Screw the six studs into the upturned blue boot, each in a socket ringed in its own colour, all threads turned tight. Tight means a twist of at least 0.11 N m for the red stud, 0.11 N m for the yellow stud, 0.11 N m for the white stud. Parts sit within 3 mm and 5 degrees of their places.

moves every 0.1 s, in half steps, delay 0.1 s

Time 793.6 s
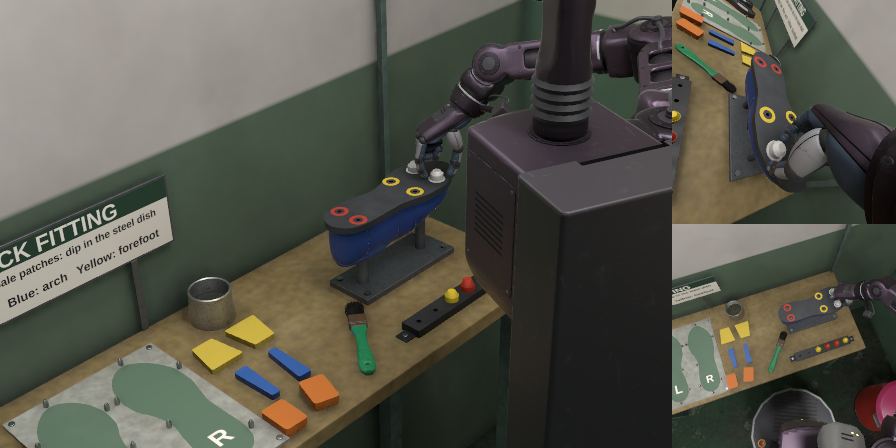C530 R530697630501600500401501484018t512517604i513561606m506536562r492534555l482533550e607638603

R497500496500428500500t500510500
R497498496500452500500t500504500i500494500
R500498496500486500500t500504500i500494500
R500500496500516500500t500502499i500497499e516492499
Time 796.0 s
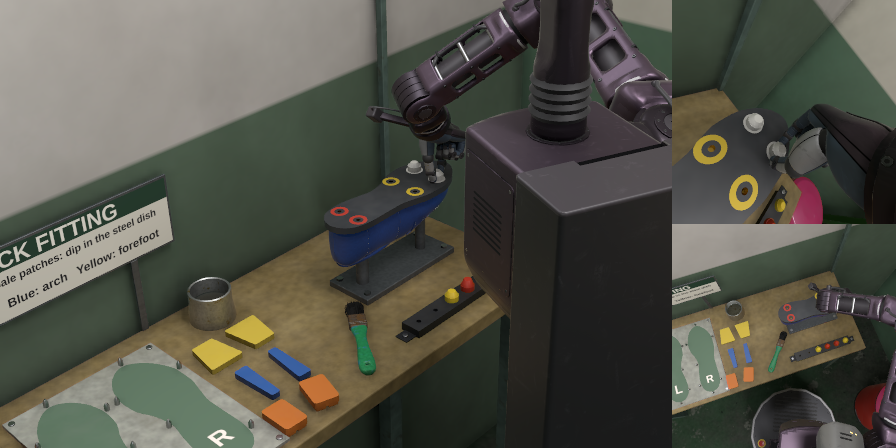C530 R530697630500600500556500583009t512524604i513554605m506538553r492535548l482534543e573616599

R499498497500524500500t500498500i500502500r500499500l500499500e475498492
R499498497501492498500t501496500i500504500
R499498497501460498500t501496500i500504500
R499500497500432500500m500500501r500500501l500500501
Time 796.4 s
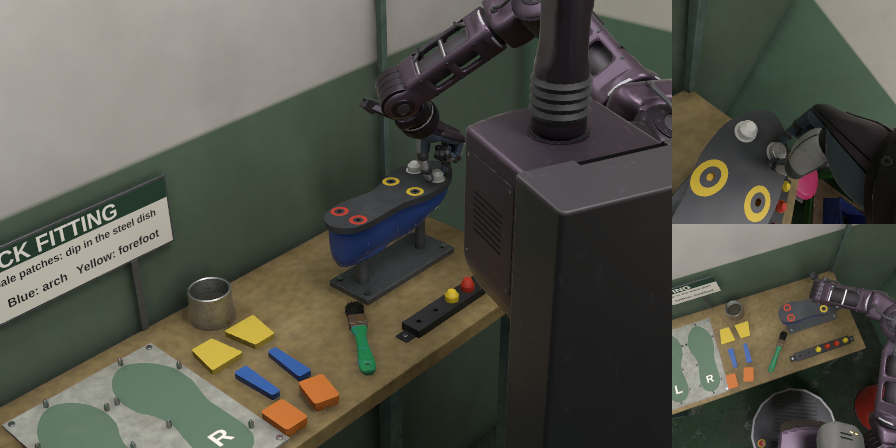C530 R530697630500600500572500569013t512522604i513557605m506538553r492534548l482534543e567616597

R501500498500410500500t500498500i500502500m500499505l501500503e572488513
R502498496500396500500m500499506r500500504e596504518
R500498496499392502500t500499500m499499506l500499504e620534524
R498500495499390502500i500501500m499500504e634564522
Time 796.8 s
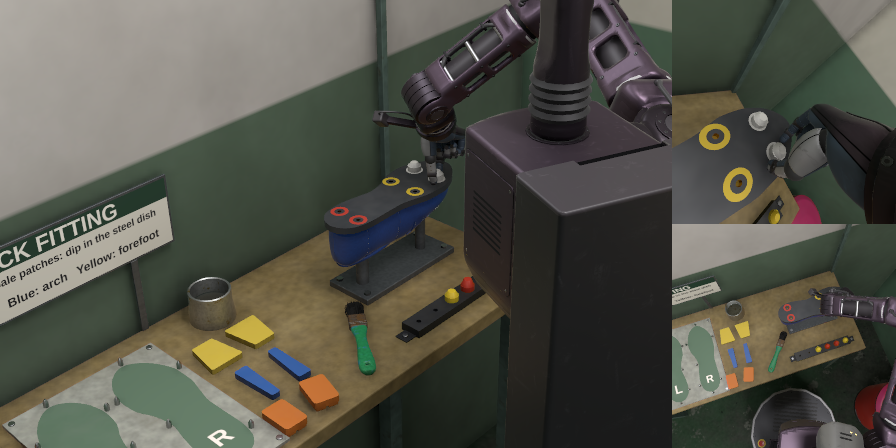C530 R530697630501600500524500597017t512519604i513560605m506536557r492534550l482533545e580614599

R498498499500392500500m500500503r500500502l500500503e620556510
R500498500500392500500
R499500497500396500500r500500502e571520493
R499500497499404502500l500500501
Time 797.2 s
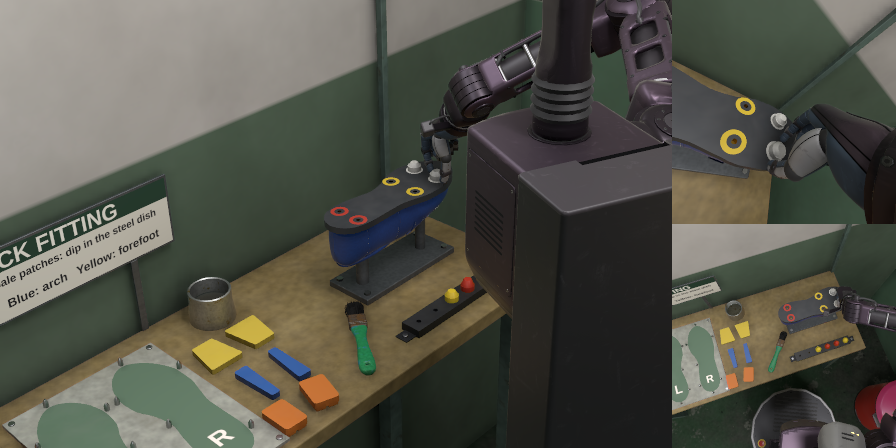C530 R530697630501600500451501587018t512518604i513561605m505536562r492534553l482533549e602623602

R500500500499414502500r500500502e527508495
R498498499499424502500e518522500
R497498501502430501500
R498498499502428501500
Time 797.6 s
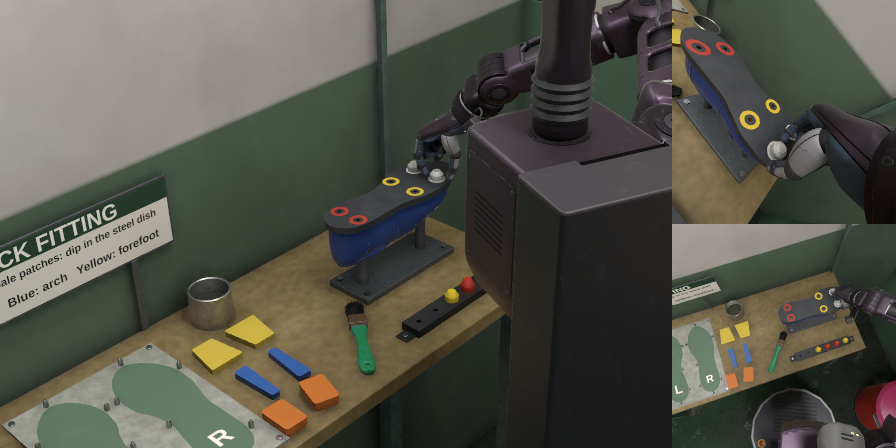C530 R530697630501600499410501544018t512518604i513561605m506536562r492534555l482533550e609625601

R499500497500420500500
R499500497500412500500
R497500496500406500500
R497498496500406500500e436532513
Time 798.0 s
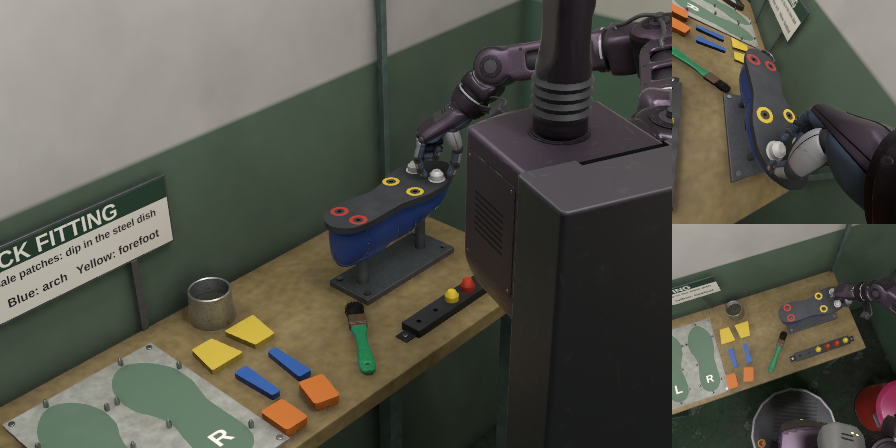C530 R530697630501600500401501484018t512518604i513561605m506536562r492534555l482533550e606640603

R498498495500418500500t500505500i500491500
R497498496502440501500e445504507
R500500496502464501500t500505500i500495500
R501498498500484500500t500504500
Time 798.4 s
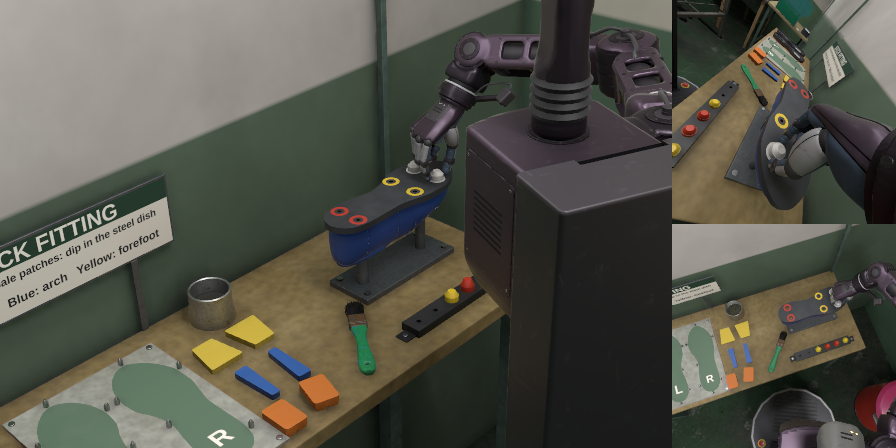C530 R530697630500600500420500441011t513521604i513555606m506536562r492534555l482533550e597642604

Rt500502499i500496499
R499500497t500506498i501490497m500500499r500500499l501500499
Rt501510497i502486496m500500497r500500497l501500498
R499500497501502498500
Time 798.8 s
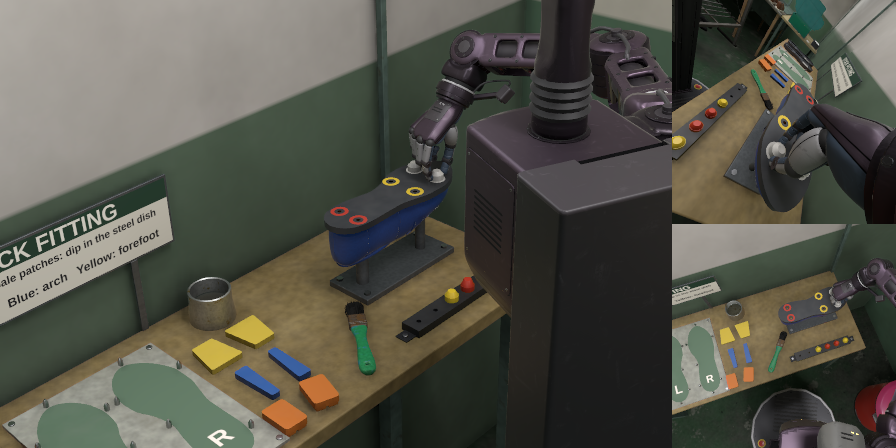C530 R530697630500600499424499435009t513523604i513554605m506536562r492534555l482533550e594642604

R501498498501512498500t501510497m500500497l500500498
R501498498500524500500m500500497r500500498l500500498
R501498498502548501500r499500498
R501498498502572501500m500500497r499500498l500500498e563478493
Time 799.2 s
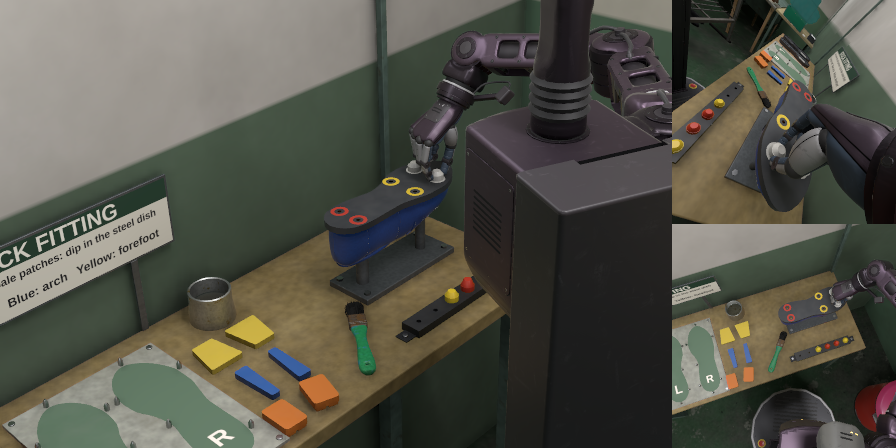C530 R530697630500600499417500444008t512524604i513553605m506536557r492534552l482533547e599641604

R501498498500588500500
R501500498500594500500t501510498m500500497r500500498l500501498e551448487
R498500499500590500500
R499498497502582501500
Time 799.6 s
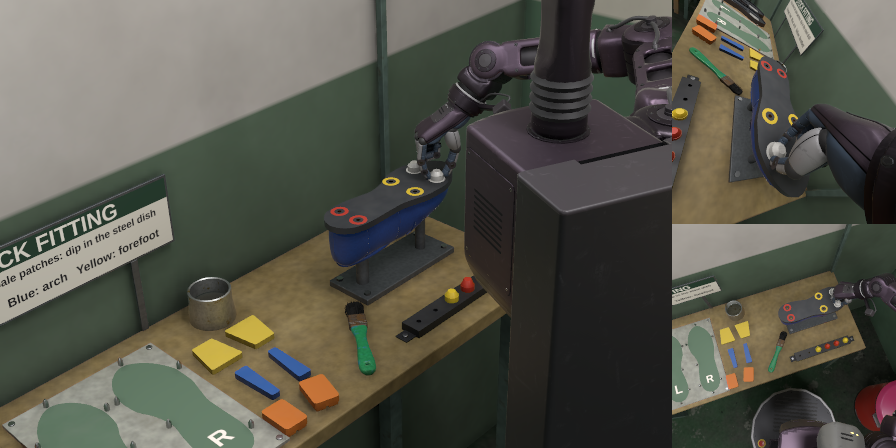C530 R530697630501600500400501492008t512524604i513553605m506536555r491534550l482533545e608635602

R501500498500574500500m500501499r500501498l500501499
R502500496500566500500e487450494
R500500496498570499500e500498500
R500500496500582500500
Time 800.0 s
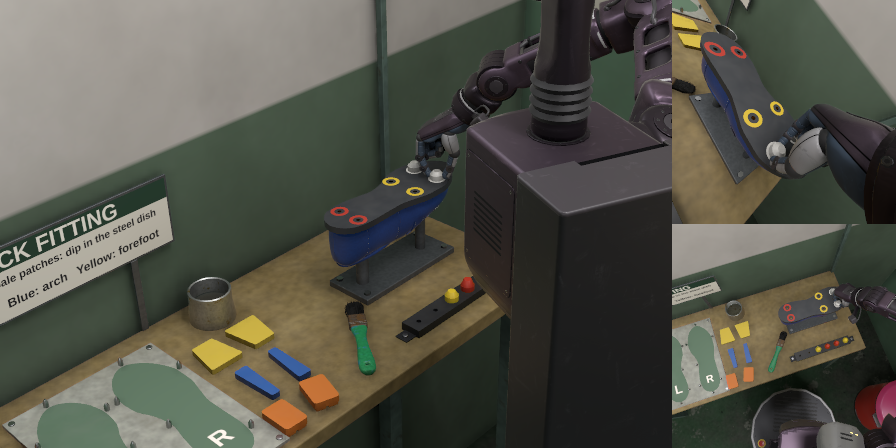C530 R530697630501600500409501542009t512524604i513554605m506537553r492534548l482535544e607622601

R501500498502594501500
R501500498502600501500t503509498r500501499l500500499e462514510
R499500497500604500500
R499498497501608498500e420494509
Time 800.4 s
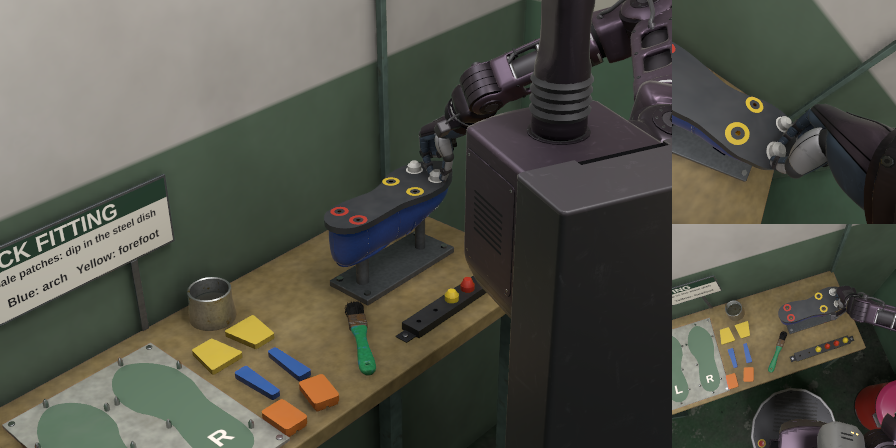C530 R530697630500600500449500586009t512524604i513554605m506537553r492535547l482535543e604626602

R497500496501606498500e405474502
R498500495501596498500t501509498i502489497r500501500e395454491
R500498496501576498500t501504499i501495499e410454484
R500498496500552500500t501500500i500501500r500499500e434468485
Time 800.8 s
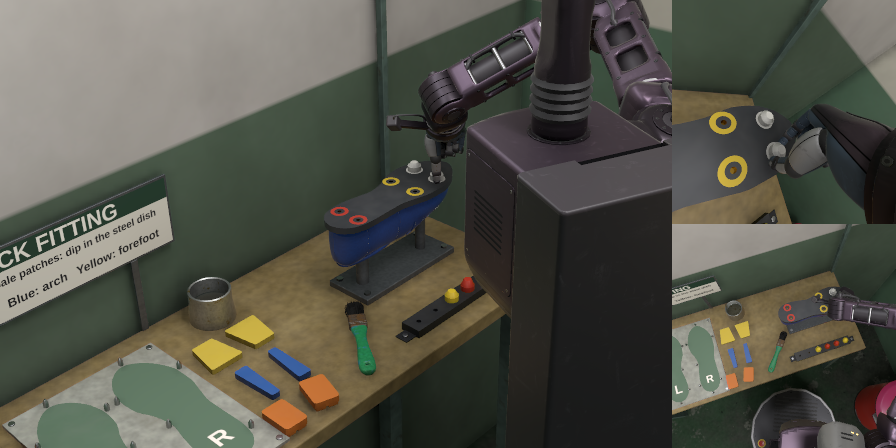C530 R530697630500600500524500597009t512524604i513554605m506537553r492536547l481535542e583619601

R499498497500522500500t500497500i499503500r500499500
R499498497500494500500t501496500i500504500
R499500497500462500500t501494500i500506500m500499503r500500502l500500502
R499500497500436500500t500497500m500500505r500499503l500499502
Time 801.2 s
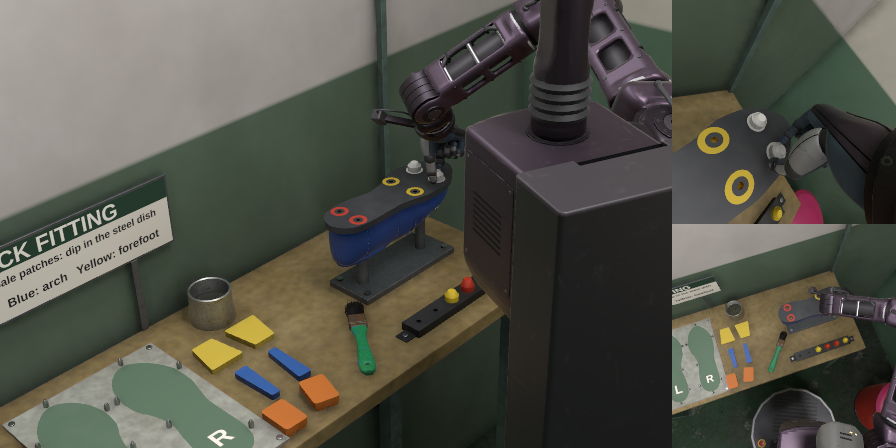C530 R530697630500600500536500593013t513521604i513557606m506537553r492535547l481535542e579617601

R500500496498416499500m500500505r500499506l501498505e582518509
R500500496498406499500m499500505l501499503e604542511
R501498498500400500500m499500504
R500500500502398501500m500500503r500500502l500500501e585526495
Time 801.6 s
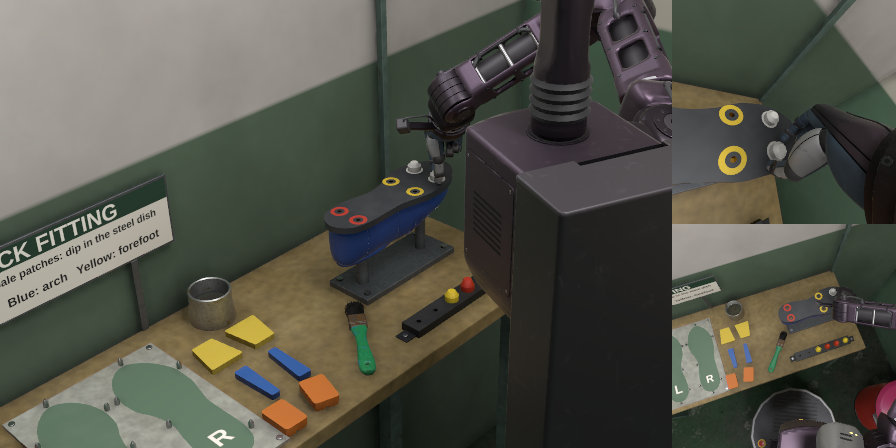C530 R530697630501600499484501599018t513518604i513561606m506537559r492534552l482533547e594620602

R497500496500404500500i500499500m500500502l500500501e563522493
R497500496499412502500t500502500i500497500r500500502l500500503
R498498499499432502500t500505500i500494500m500500501e527506495
R498498499502454501500i500494500e519512498
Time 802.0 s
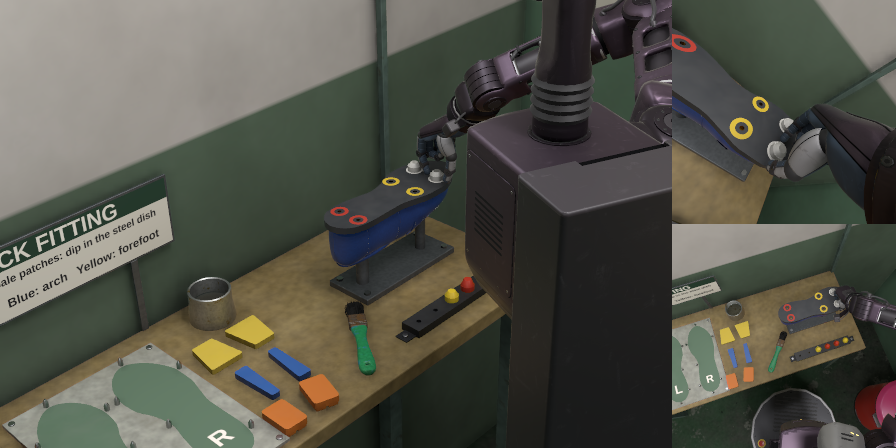C530 R530697630501600500427501568018t513518604i512561606m505537562r492534554l482533548e607624601

R498498499500476500500t500504500i500494500
R499500497500490500500t500504500i500495500
Rt500501500i500496499
Rt500506499i501492498m500500499r500500499l501500499
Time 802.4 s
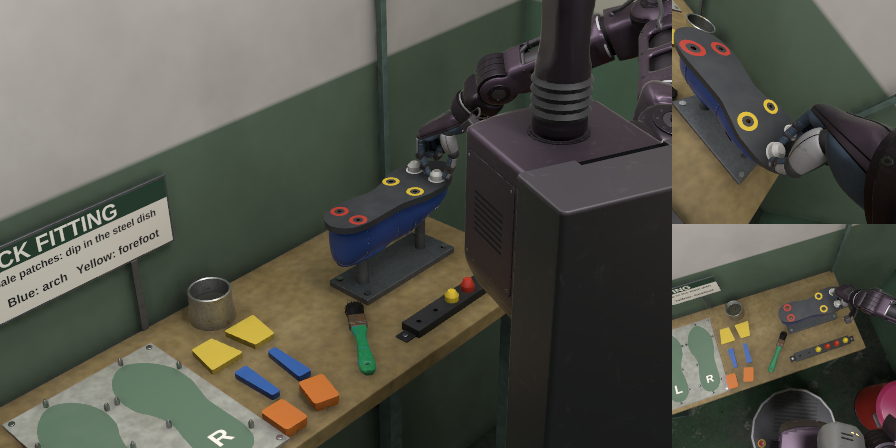C530 R530697630500600500414500551010t513523605i512555606m505537562r492534555l482533550e609626601

Rt501510497i502488496m500500497r500500497l501500498
R499500497500504500500t501515495i503484494
R499500497500520500500t502520492i504479491m500500497l500500498
R499500497500540500500t502520493m500500497r500500498l500500498
R500500496501568498500t501517495i502482494r500500498
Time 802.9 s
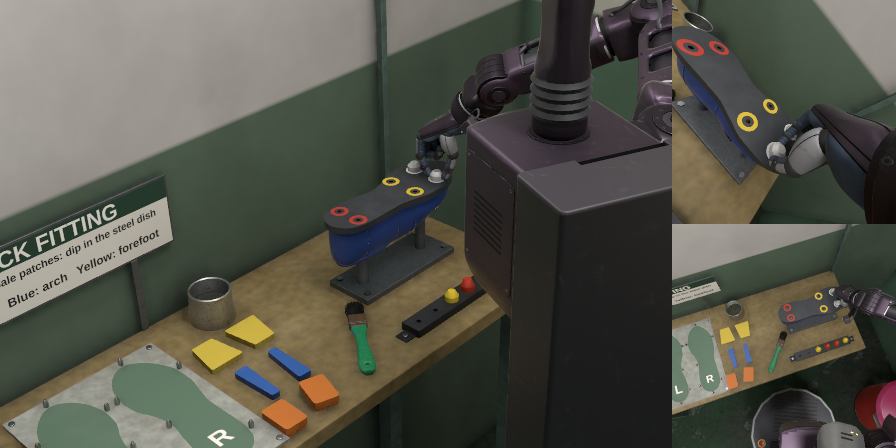C530 R530697630500600500419500558008t513524604i514553605m505537559r492534552l482533548e609626601

R499498497500584500500t501512497i500487496m500500497r500500498l500500498
R499498497502574501500t504514496i501485495r500500498
R501498498502554501500t506516495i502483494m500500498r500500498l500501498e471500505
R501498498500540500500t507517495i502483494m500500498r500501498
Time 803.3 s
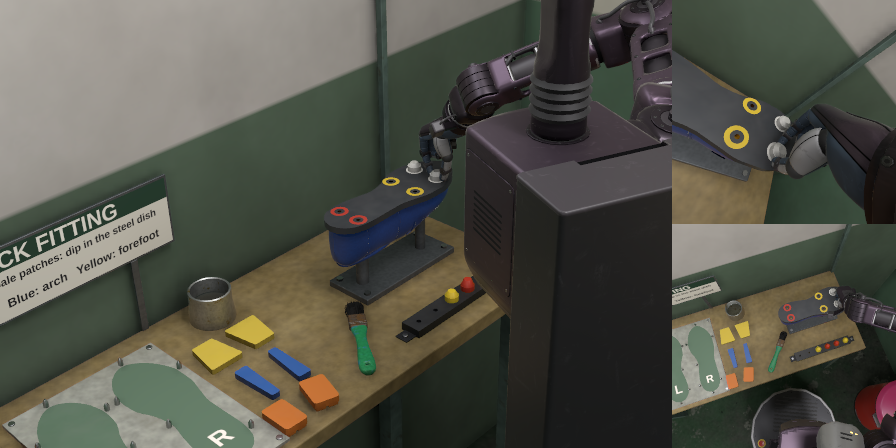C530 R530697630500600500452500588008t509524604i513553605m505537556r492534550l482533546e605628602

R501498498501538498500t508519494i503481493l500501498
R502498496501536498500t508522492i503479491m500501498
R502498496500534500500t509522492r499501499l500501499
R499498497500524500500e477496502
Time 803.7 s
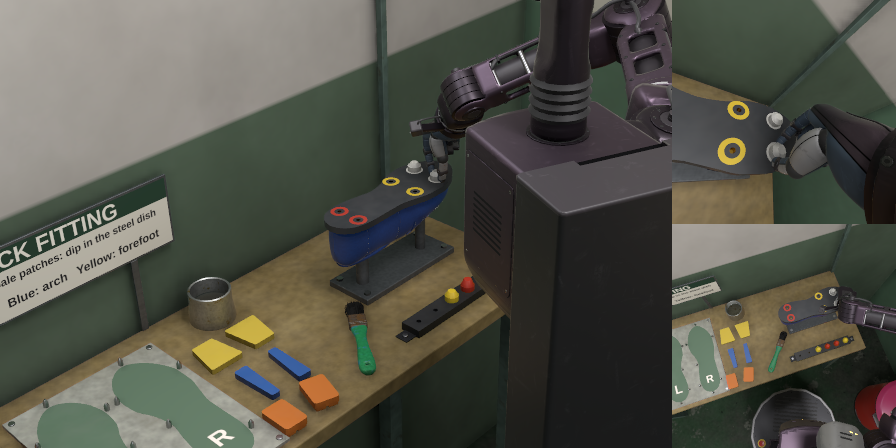C530 R530697630500600500480500598007t509525604i519552605m506537553r492535548l482535543e599628603

R497498496500516500500t509521492i497479490
R497498496500512500500e485486499
R497498496500512500500t511521492i497479490r500501499
R497498496500512500500e485490499
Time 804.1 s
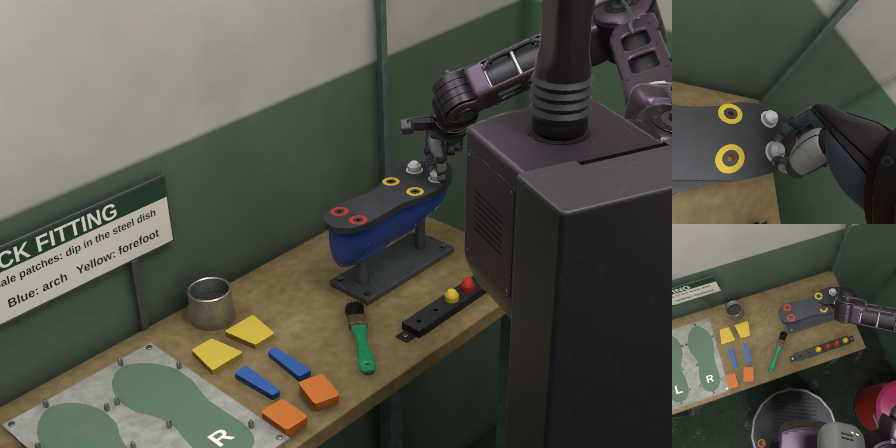C530 R530697630500600500492500600006t509525604i521552605m506538553r491535547l482535543e595627603

R497498496500514500500t514521492i499479491e485490499
R502498496499522497500i503481493e472480497
R503498495501528498500e464476496
R500498496500492500500e511508501
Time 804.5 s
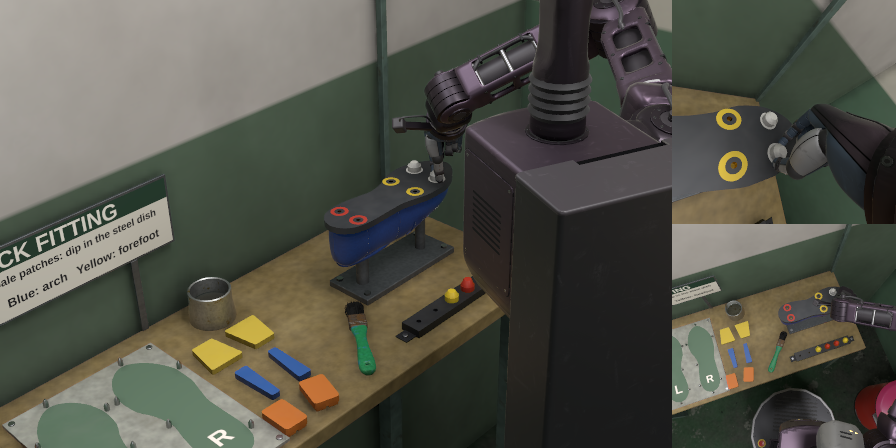C530 R530697630500600500501500600008t508524604i513552605m506538553r491536547l482535543e592625603

hold
hold
hold
hold
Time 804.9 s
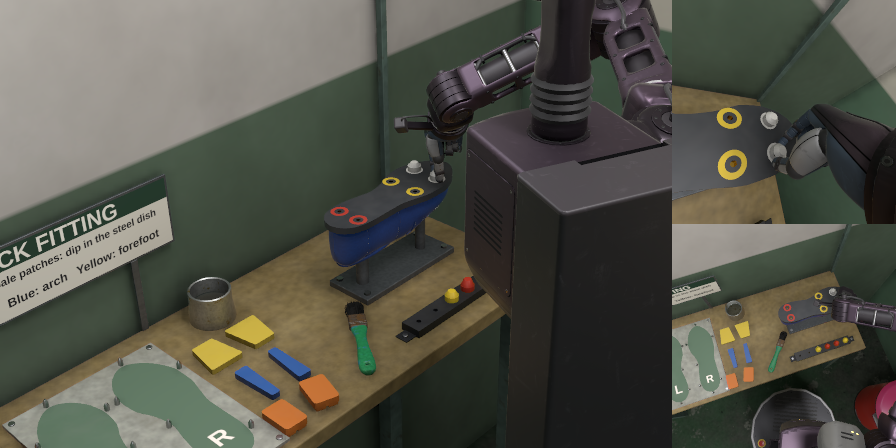C530 R530697630499600500496500600008t508524604i513552605m506538553r491536547l482535543e594626603

R502498496500498500500t508512497i501490497
R502498496500494500500t501500500i500499500
Rt500498500i500502500
Rt501496500i500504500
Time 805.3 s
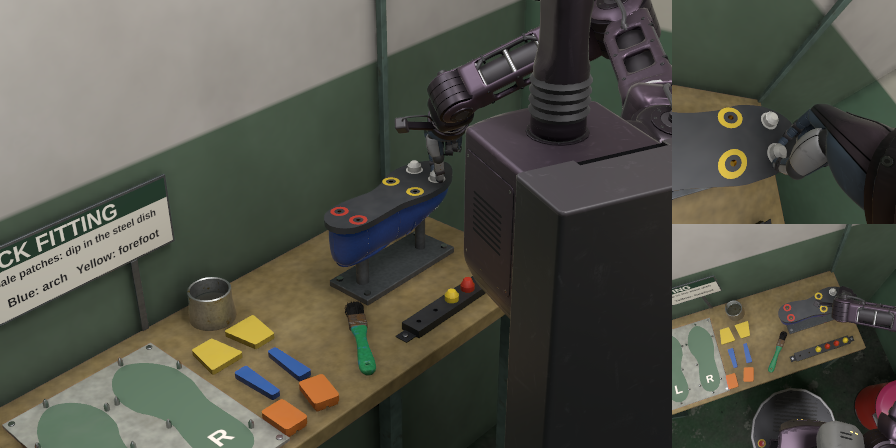C530 R530697630499600500494500600009t507524604i513553605m506538553r491536547l482535543e594626603

Rt502494500i500506500m500500502r500500501l500500501
Rt503495501i500506500m500499506r500497503l500498504
Rt503498501i500504500m500498506r500499504l500499503
Ri500501500m500499506r500499503l501498504
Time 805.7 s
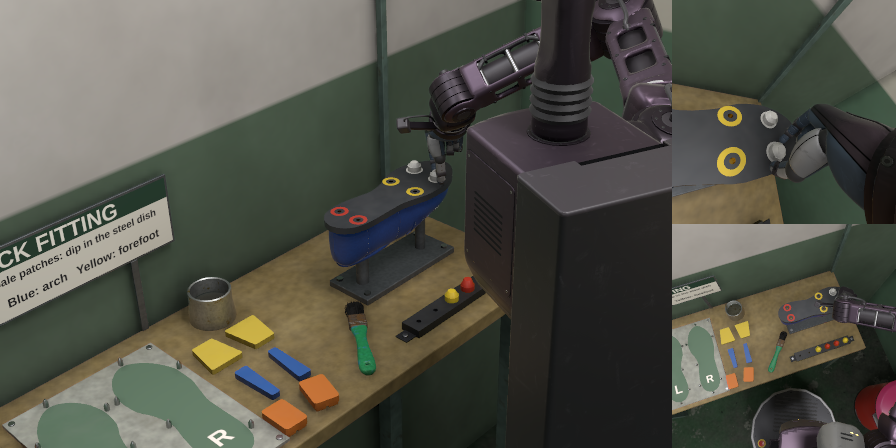C530 R530697630499600500494500600017t509518604i513560606m506537555r491535548l481535544e595626603

Rt502500500m500500504r500500505l501499503
R496498498
Rt501500500m500500502r500500503
Rl500500501
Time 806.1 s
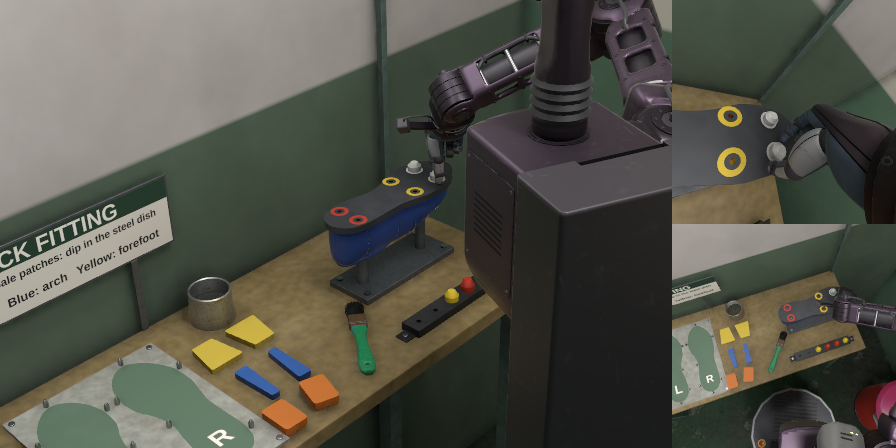C530 R530697630499600500494500600018t512518605i513561606m506536561r492534554l482533549e594626603

Rr500500501l500500501
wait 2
R499486497502494501500
R498468495502488501500
R498448486500478500500
